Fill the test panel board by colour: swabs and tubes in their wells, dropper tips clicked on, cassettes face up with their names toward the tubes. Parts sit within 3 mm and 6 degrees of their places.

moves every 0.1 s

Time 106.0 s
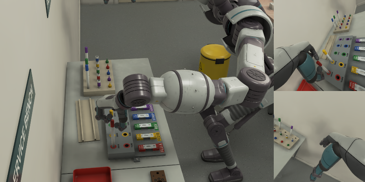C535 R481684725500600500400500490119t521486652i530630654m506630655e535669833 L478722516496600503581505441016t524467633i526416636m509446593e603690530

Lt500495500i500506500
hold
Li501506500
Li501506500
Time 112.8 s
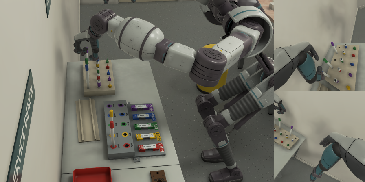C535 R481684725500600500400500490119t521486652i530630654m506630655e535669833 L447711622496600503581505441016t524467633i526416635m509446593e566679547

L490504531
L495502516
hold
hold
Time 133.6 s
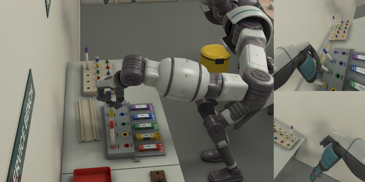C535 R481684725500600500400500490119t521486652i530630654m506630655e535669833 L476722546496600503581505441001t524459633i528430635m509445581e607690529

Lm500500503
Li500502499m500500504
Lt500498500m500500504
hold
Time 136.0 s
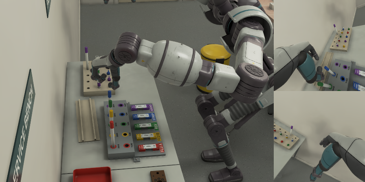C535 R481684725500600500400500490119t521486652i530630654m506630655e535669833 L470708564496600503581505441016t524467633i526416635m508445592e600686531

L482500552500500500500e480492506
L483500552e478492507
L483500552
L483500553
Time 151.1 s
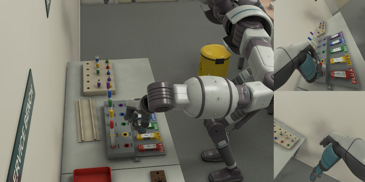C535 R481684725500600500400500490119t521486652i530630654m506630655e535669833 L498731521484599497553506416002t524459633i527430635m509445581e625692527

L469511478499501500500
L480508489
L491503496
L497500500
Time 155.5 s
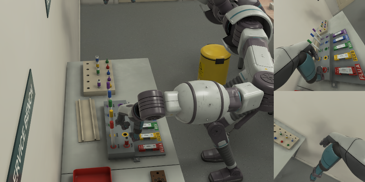C535 R481684725500600500400500490119t521486652i530630654m506630655e535669833 L495732520485599500554508416016t524467633i525416635m509446592e617692528

L535484534500499500500
L528495545500499500500
L513500553500498500500
L497501557
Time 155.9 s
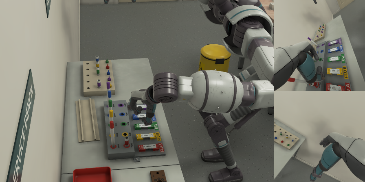C535 R481683725500600500400500490119t521486652i530630654m506630655e535669833 L505729538484599498556507417016t524467633i525416635m509446592e632693527

L486501557500499500500
L480501557500499500500
L479501556501498500500
Re501500500 L480501556501498500500e480496500
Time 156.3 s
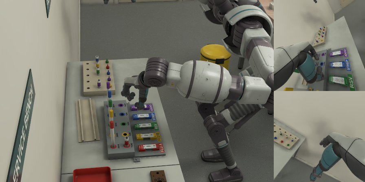C535 R481684725500600500400500490119t521486652i530630654m506630655e535669833 L497729562485599498558507419016t524467633i525416635m509446592e628693527

L480501555500498500500e478495500
L479499556500498501500e474494500
L479500556500498501500
L479500556500498501500
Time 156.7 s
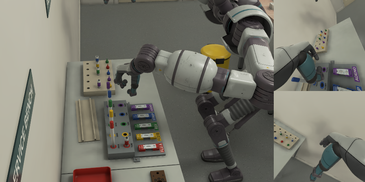C535 R481684725500600500400500490119t521486652i530630654m506630655e535669833 L491729582485599497560506420016t524467633i525416635m509446592e617690528

L480501556500498500500
L480500555500498500500e462492506
L479499555499498501500
L479499555499498501500
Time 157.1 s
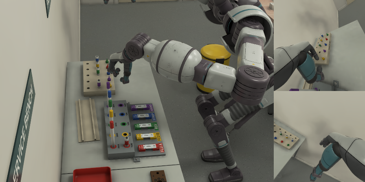C535 R481684725500600500400500490119t521486652i530630654m506630655e535669833 L482729608485599495563505422016t524467633i525416635m509446592e602688530

L480500556500498501500
L480500555500498501500e457493514
L480500555500498501500e457490516
L478501555e454490520
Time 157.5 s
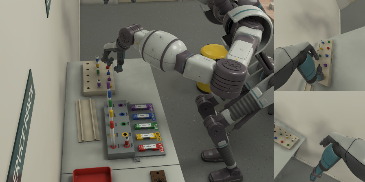C535 R481684725500600500400500490119t521486652i530630654m506630655e535669833 L474730631485599494565505424016t524467633i525416635m509446592e584685537

L475502554500499501500e451492524
L470504550500498501500e451493527
L465507545
L464507538500499501500
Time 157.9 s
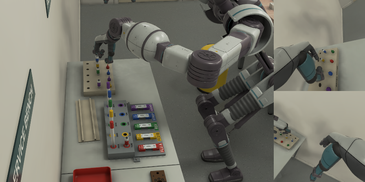C535 R481683725500600500400500490119t521486652i530630654m506630655e535668833 L461731651485599494566505425016t524467633i525416635m509446592e563682548

L469509527
L479506516
L490503505
L498500500500500501500
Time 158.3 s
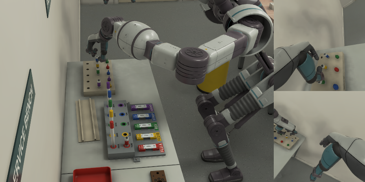C535 R481684725500600500400500490119t521486652i530630654m506630655e535668833 L454734657485599493567505426016t524467633i525416635m509446592e553683556

hold
hold
L500506499t500497500i500504500
L500513499t500496500i500505500e500501500
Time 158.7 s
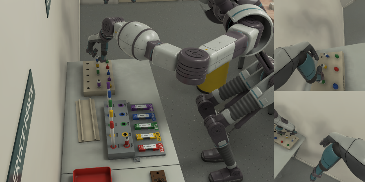C535 R481684725500600500400500490119t521486652i530630654m506630655e535668833 L454735657485599493567505426014t524466633i526418635m509446592e554683555

L500519499t500496500i500505500
L500520500i501505500
L501518500t500498500i501505500
L500513500t500498500i501505500
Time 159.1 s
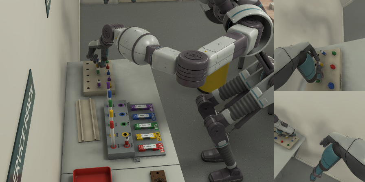C535 R481684725500600500400500490119t521486652i530630654m506630655e535668833 L454742657485599493567505426007t524462633i527425635m509446592e554686555

L500507500t500498500i500505500
L500502500t500497500i500505500
Lt500496500i500505500
Lt500501500i500501500
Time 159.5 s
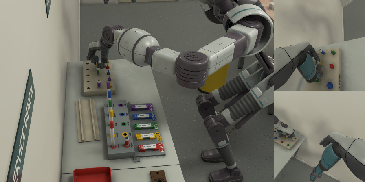C535 R481684725500600500400500490119t521486652i530630654m506630655e535668833 L454743657485599493567505426002t524460634i527429636m509446592e554687555

Lt500499499i500502498m500500499
Lt501497498i501503497m500501496
L500499500i501502498
L500492500t501496499i501503499m500500496
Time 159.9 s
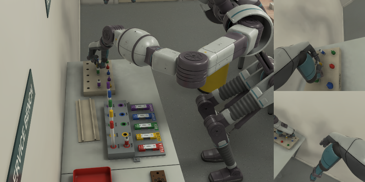C535 R481684725500600500400500490119t521486652i530630654m506630655e535668833 L454743657485599493567505426002t524460633i527430635m509446589e554686555

L500482500m500500496
L501469498m500500496e502484500
L503461494m500500496
L509458482
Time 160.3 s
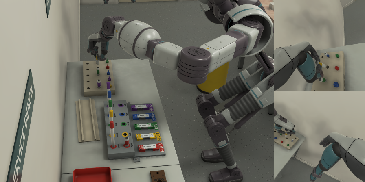C535 R481684725500600500400500490119t521486652i530630654m506630655e535668833 L455730655485599493567505426001t524460633i528430635m509446584e555681554

L516463469500501500500m500499497
L521475457500502500500e535496476
L524489452500502499500e540502474
L525497449500502499500e543506474
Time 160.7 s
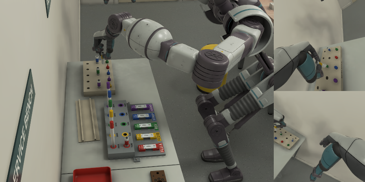C535 R481684725500600500400500490119t521486652i530630654m506630655e535669833 L463721638484599494565506424002t524460633i528430635m509445581e568680545

L525500448500502499500e544508476
L526500448500502499500e545509478
L526501449500502499500e543509481
L526501449500502499500e544509483
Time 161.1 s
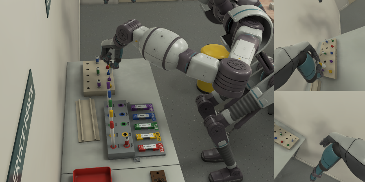C535 R481684725500600500400500490119t521486652i530630654m506630655e535669833 L474721616484599494562506422002t524460633i528430635m509445581e586683536

L526501448500502499500e543507485
L526500448500502499500
L525500449500502500500
L525500449499502499500
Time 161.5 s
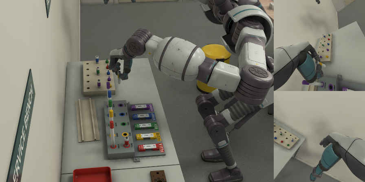C535 R481684725500600500400500490119t521486652i530630654m506630655e535669833 L484721595483598495560506420002t524460633i528430635m509445581e604687530

L525500448499502499500
L526500448500503499500
L526500449
L525500449500502499500
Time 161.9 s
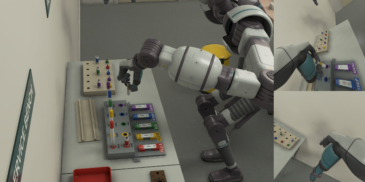C535 R481684725500600500400500490119t521486652i530630654m506630655e535669833 L494721574484599496557506418002t524460633i528430635m509445581e620690527

L525501449499502499500
L524502448499502499500
L520504447500502499500
L508509447
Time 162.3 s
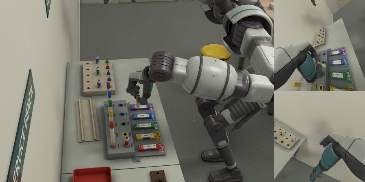C535 R481684725500600500400500490119t521486652i530630654m506630655e535669833 L503722552484599496555506417002t524460633i528430635m509445581e631692527

L495515449500501500500
L479522457499502500500
Re501500500 L469525466e468497501
L470522477
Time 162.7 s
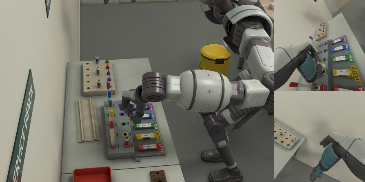C535 R481684725500600500400500490119t521486652i530630654m506630655e535668833 L494731535484599497553506415002t524460633i528430635m509445581e624692527

L478514485
L488508494
L495503499499500500500
hold
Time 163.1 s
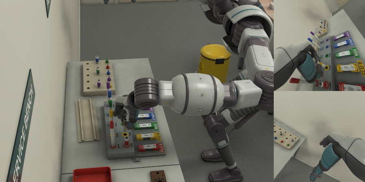C535 R481684725500600500400500490119t521486652i530630654m506630655e535668833 L489734532484599496553506415002t524460633i528430635m509445581e617691528

hold
L499505500499500500500
L499510499498500499500
L499512499
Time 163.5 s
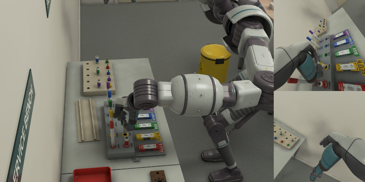C535 R481684725500600500400500490119t521486652i530630654m506630655e535668833 L489736532485599495553504415002t524460633i528430635m509445581e617692528

L500511500
L500512500
L500513500
L500513500
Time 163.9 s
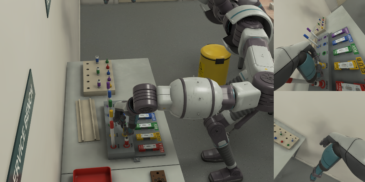C535 R481684725500600500400500490119t521486652i530630654m506630655e535668833 L489741532485599494553503415002t524460633i528430635m509445581e617692528

L500510500
L500506500
hold
hold
